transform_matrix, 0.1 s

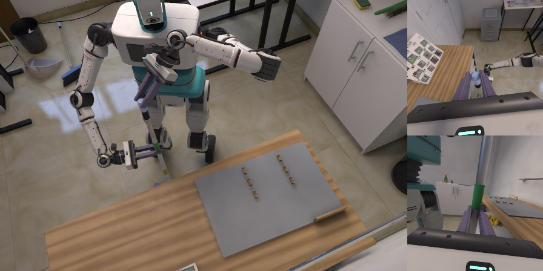R 363 10 55, -36 93 -1, 93 36 0, 21. L 370 -2 432, 50 -51 -70, -71 -71 0, 28. Base. Camera 985 326 1309, -49 -8 -87, -12 99 -3
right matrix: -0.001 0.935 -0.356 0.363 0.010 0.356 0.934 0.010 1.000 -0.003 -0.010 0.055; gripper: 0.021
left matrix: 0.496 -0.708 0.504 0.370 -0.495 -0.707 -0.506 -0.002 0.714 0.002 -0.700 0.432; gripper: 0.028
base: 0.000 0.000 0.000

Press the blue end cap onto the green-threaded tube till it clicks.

right matrix: 0.004 0.936 -0.351 0.362 0.005 0.351 0.936 0.009 1.000 -0.005 -0.003 0.053; gripper: 0.000
left matrix: 0.504 -0.706 0.498 0.370 -0.495 -0.709 -0.503 -0.002 0.708 0.007 -0.707 0.435; gripper: 0.000
